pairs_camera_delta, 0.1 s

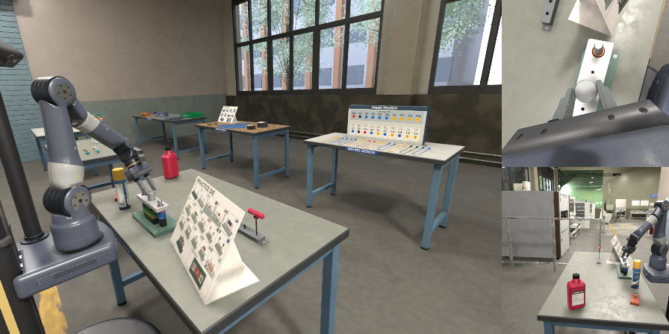R -446 104 1187, 49 86 10, -31 28 -91, 41. Base. Camera 580, -4 -96 -29

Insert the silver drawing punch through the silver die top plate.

position x=+1 y=+21 z=+6 grip=-8 | base forward=+0 left=+0 turn_left=+0.0
